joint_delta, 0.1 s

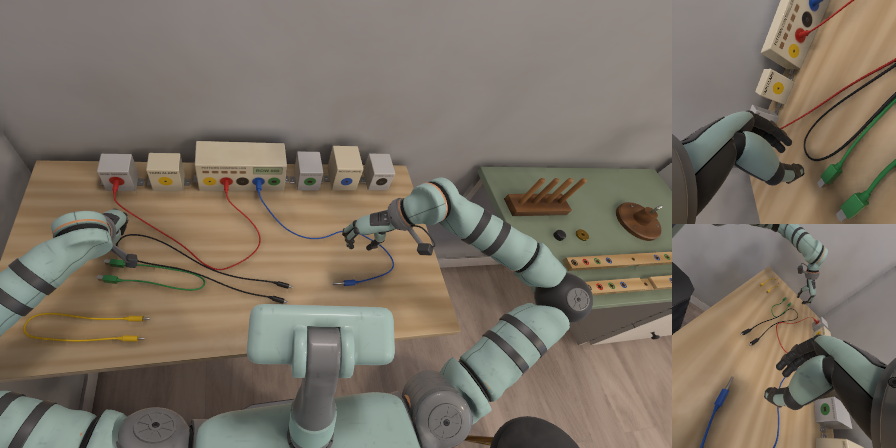R joints 144 90 -96 115 -65 71 134, 492 -160 963, 0 0 -100, 24 97 0, 26, tips 13 20 104, 18 59 105, 4 59 105. L joints 74 99 -34 117 100 -85 53, 576 360 882, 5 25 -97, -98 21 0, 28, tips 13 -19 105, 18 -60 105, 3 -60 106. Torso joints 67. Base. Camera 100 90 1653, 53 -24 -81, -15 -97 19

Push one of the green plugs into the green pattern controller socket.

R500500500500500500500499t500500500i500500500m500500500 L434557505550419620518501t500500500i500500500m500501500 B500500500
